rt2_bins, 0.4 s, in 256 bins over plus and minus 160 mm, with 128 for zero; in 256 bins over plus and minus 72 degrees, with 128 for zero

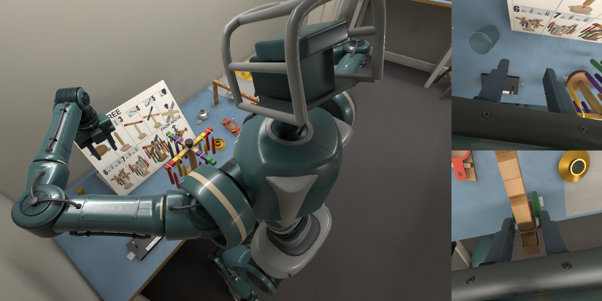R 360 -365 136, -1 0 -100, 13 -99 0, 34. L 500 285 256, 0 -1 -100, 1 -100 1, 46. Base. Camera -150 354 851, 47 -44 -76, -70 -71 -3

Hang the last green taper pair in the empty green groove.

0 128 128 147 128 128 128 184 128 128 128 128 128 128 149 128 128 128
